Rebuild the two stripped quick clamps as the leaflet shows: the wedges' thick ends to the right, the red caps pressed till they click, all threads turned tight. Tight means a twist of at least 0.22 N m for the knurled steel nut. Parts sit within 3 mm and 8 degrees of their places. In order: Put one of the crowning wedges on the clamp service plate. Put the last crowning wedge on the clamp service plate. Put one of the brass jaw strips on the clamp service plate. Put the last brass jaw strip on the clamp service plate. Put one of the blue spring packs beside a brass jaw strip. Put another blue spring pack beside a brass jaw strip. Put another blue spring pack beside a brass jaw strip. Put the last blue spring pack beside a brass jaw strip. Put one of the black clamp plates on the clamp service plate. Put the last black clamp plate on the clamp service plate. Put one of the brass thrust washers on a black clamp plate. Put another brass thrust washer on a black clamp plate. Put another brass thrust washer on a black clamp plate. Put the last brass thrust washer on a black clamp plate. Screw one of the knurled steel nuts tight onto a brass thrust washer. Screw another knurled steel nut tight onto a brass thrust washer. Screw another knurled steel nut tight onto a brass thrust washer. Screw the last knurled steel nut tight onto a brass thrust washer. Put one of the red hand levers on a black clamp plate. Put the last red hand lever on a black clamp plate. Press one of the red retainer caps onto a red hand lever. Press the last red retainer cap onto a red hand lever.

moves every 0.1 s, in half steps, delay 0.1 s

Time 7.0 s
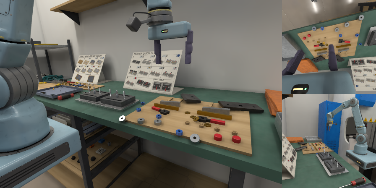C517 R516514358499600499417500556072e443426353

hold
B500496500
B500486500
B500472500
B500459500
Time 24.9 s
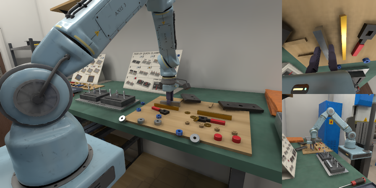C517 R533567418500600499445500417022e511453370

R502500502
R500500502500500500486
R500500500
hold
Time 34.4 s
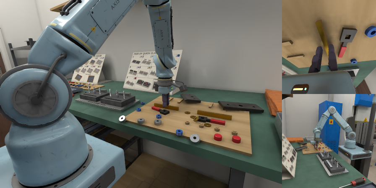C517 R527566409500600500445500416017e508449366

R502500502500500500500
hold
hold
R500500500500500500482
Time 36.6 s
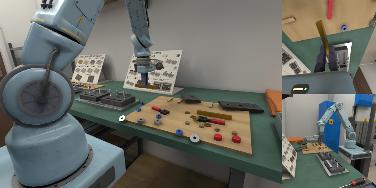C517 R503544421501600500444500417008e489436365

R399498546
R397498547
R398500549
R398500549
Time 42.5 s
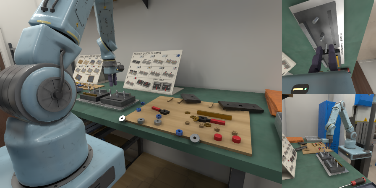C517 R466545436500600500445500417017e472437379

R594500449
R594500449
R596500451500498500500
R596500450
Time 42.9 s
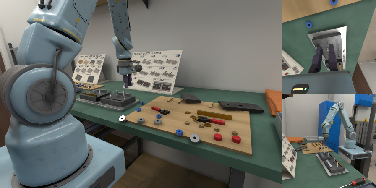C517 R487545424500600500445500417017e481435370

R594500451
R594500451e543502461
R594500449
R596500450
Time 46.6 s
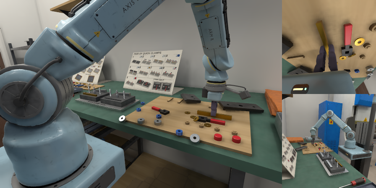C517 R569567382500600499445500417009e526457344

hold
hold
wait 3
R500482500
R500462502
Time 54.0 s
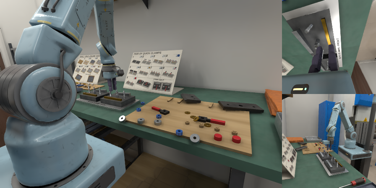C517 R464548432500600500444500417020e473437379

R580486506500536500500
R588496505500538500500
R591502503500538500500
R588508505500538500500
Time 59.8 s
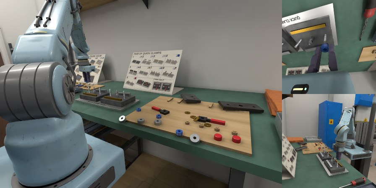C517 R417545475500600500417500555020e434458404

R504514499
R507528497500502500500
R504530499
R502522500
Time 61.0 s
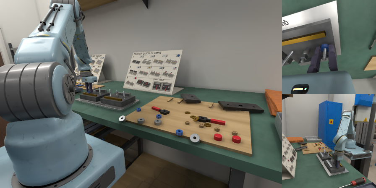C517 R418561475500600500417500556020e434464409

hold
hold
hold
R500500500
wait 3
R500500500500500500510
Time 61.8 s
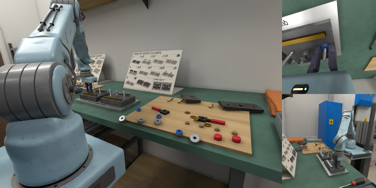C517 R418561475500600500417500556020e434465409

R500500500500500500509
hold
hold
hold
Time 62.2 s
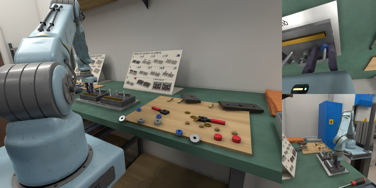C517 R418561475500600500417500556029e434465409

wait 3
R500486500
R500468500
R505438497
R514422488
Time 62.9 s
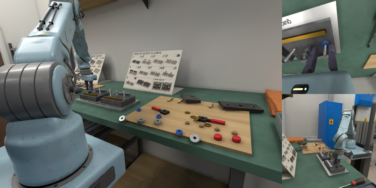C517 R418556475500600500417500556029e434463408

R541438464
R569466443
R583488431
R583498429
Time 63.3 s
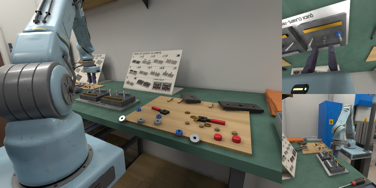C517 R428545466500600500417500556029e439451399

R584500427
R583500429
R585500429
R583500429
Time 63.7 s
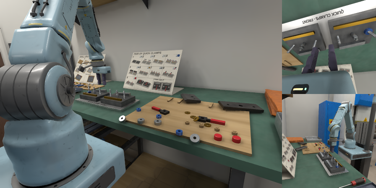C517 R447545450500600500417500556029e449442389

R586500427
R586500427500498500500
R583500429
R583500429
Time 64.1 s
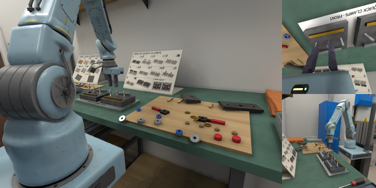C517 R465545434500600500416500555029e458435380

R585500429
R585502429
R583512431
R576526436
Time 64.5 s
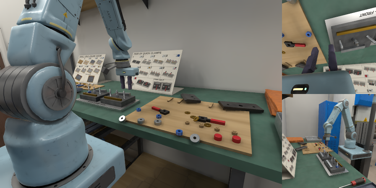C517 R483546419499600500416499555029e466431371

R557556453
R533576473500500498500
R514572490
R505550497
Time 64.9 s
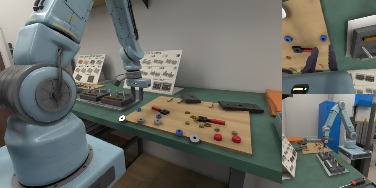C517 R494558410500600500416500555029e476435373

R498526498
hold
hold
hold
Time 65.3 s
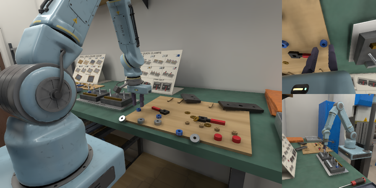C517 R493563410500600500416500555029e478438378

R504510499
R507520497498500500500
R504526499
R500524500
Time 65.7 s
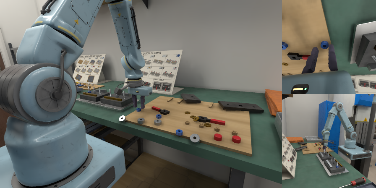C517 R494566409500600499416500555029e479440379

R500514498
R502504498
hold
R502500500500500500486
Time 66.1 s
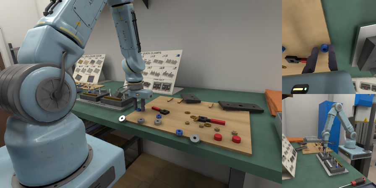C517 R494568409500600499416500555029e480442381

hold
hold
hold
hold
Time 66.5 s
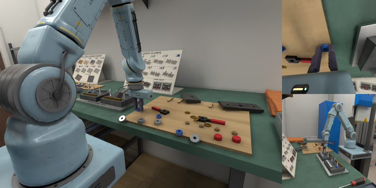C517 R495568409500600499416500555019e480442381

R500500500500500500494
hold
hold
R500484500
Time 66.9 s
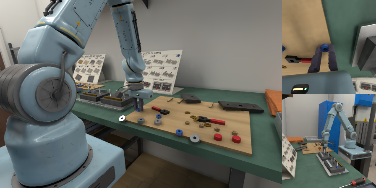C517 R495568409500600499416500555019e480442381

R498464500
R496436501
R493420507
R476416522
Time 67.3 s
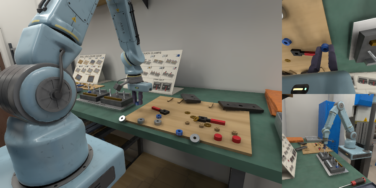C517 R494558410500600500416500555019e477437376

R457428539
R440452557
R430476565
R425492570
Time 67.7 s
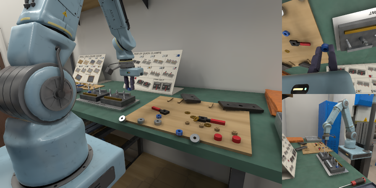C517 R484545419501600499416501555019e468431369

R421496572
R423496568
R425496568
R425498570
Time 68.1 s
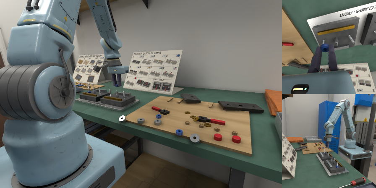C517 R468544434501600499416501555019e460434377

R423498570
R423496570
R425496568
R430498565500502500500
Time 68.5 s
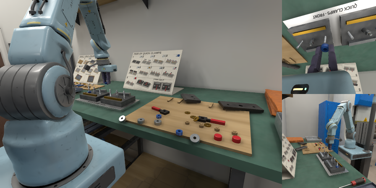C517 R451543449501600499416501555019e453439386

R437500558
R454506543
R473512526
R488508510
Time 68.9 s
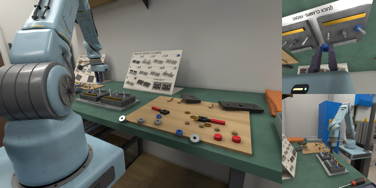C517 R439544461501600499417502556019e446445394

hold
R500500500
hold
hold
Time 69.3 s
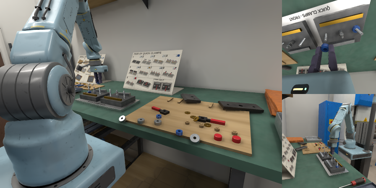C517 R438545461501600499417501556019e445447395

hold
R500514498
R501526496
R502530498
R502524498
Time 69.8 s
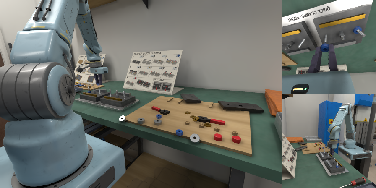C517 R438548461501600499417501556019e445448396

R500524500
R500528500
R500540500
R500544500
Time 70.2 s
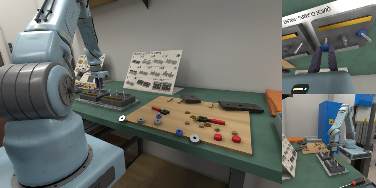C517 R439553461501600499417501556019e445450399

R500536500502500500500
R502522498
R500510498
R502504500
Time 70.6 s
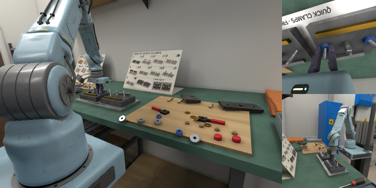C517 R439561461501600500417501556019e445453402

hold
hold
R500500500
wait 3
R500500500500500500510
hold
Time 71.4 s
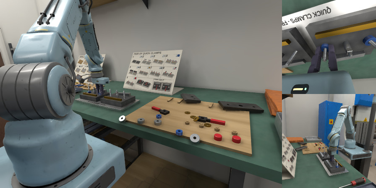C517 R439561461501600500417501556019e445454402

hold
hold
hold
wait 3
R500486500
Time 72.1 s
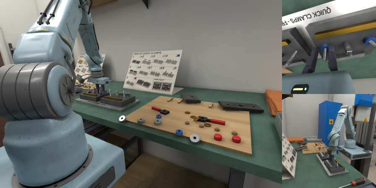C517 R438561461501600500417501556029e445454402

R500470500
R502442498
R510428491
R534440467
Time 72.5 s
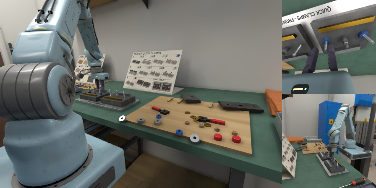C517 R439552461501600500417501556029e445450399

R558466445
R572484433
R577494428
R577500428
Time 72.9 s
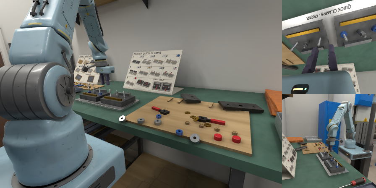C517 R451545449501600500417500556029e451441388

R577502428
R575500430
R577500428
R577500428
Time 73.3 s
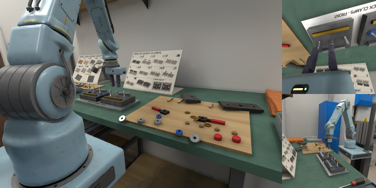C517 R468545433500600500417500556029e459435379

R577500428
R577500428
R575500430500498500500
R577500428
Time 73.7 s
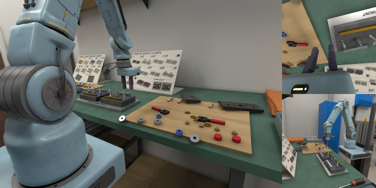C517 R485545417500600500417500555029e466431370

R578500426
R575500430
R577502430
R575514432
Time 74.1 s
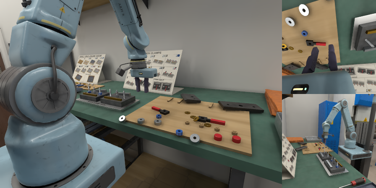C517 R501545402500600500416500555029e473429361

R568532435
R548558456
R526576476
R510566491
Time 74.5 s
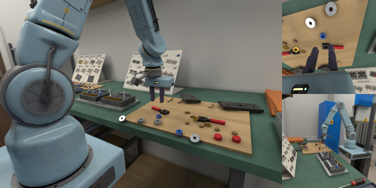C517 R514555390499600500416499555029e484431359

R502546498
R498522500
hold
hold
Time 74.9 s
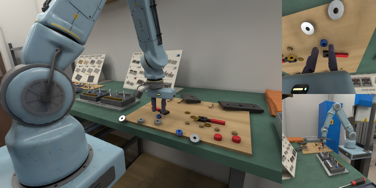C517 R514563389500600500416499555029e491437365

R500500500
R502502500
R502510498498500500500
R505520497
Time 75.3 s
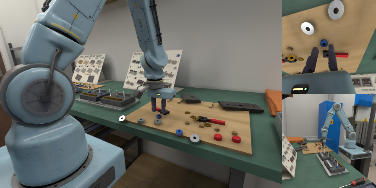C517 R514563389500600500416500555029e491437366

R502526498
R502524498
R500514498
hold
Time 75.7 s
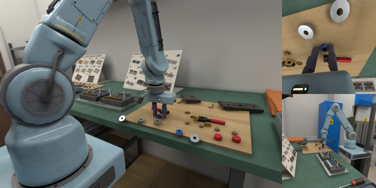C517 R515568389500600499416500555029e494440369

hold
R502500500500500500486
hold
R500500500
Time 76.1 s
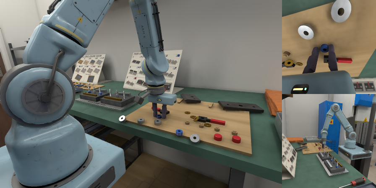C517 R515569389500600500416500555023e495441369

hold
hold
R500500500500500500492
hold
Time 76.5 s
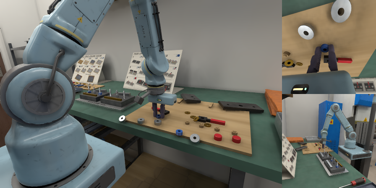C517 R515569389500600500416500555020e495441369

hold
R500480500
R500458500
R495432503
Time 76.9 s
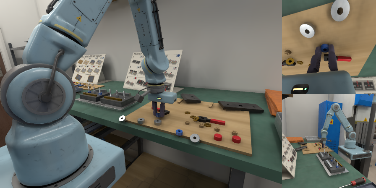C517 R515566389500600500416500555020e494440368

R488414512
R468414531
R451432550
R436462566
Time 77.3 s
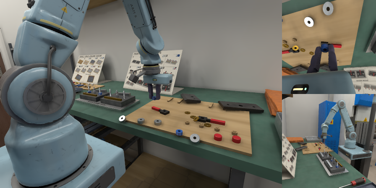C517 R510549393500600500416501555020e481430359

R424482576
R419494579
R421496580
R422498578502500500500
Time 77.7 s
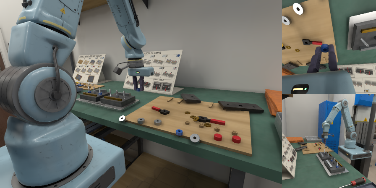C517 R494544409500600499416501555020e472429364

R422498578
R421496580
R422496578
R419498580
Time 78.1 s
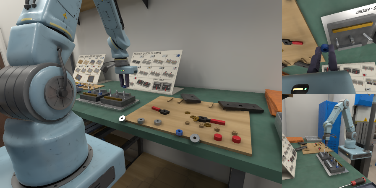C517 R478544427501600500416501555020e464432372

R422498578
R424498574
R434500568502500502500
R451506550
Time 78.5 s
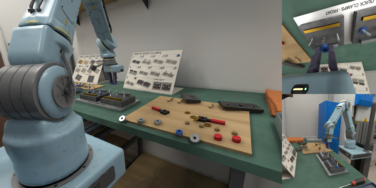C517 R461543443501600500416501555020e457436382

R470510531
R488508512
hold
R500500500
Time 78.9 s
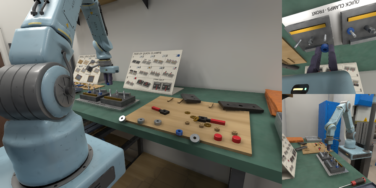C517 R455545449500600500416500555020e454440387

hold
R500502500
R504514501498502500500
R506526499
R506528501498502498500
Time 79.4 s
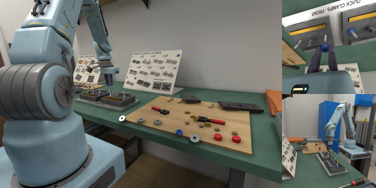C517 R456547449500600500417500556020e454441388

R502524498
R500524500
R500528500
R500538500
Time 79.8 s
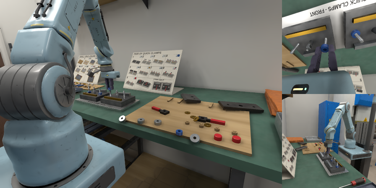C517 R456553449501600499417501556020e454443391

R500544500
R502536500
R502524500
hold
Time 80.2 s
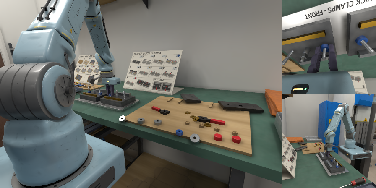C517 R456561449501600499417501556020e454447396

R500504500
hold
hold
R500502500500500500510
R500502500500500500509
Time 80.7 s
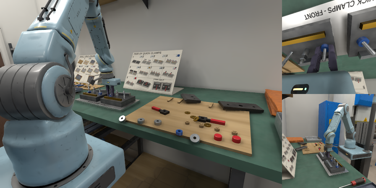C517 R456561449501600499417501556020e454448396

hold
hold
hold
hold
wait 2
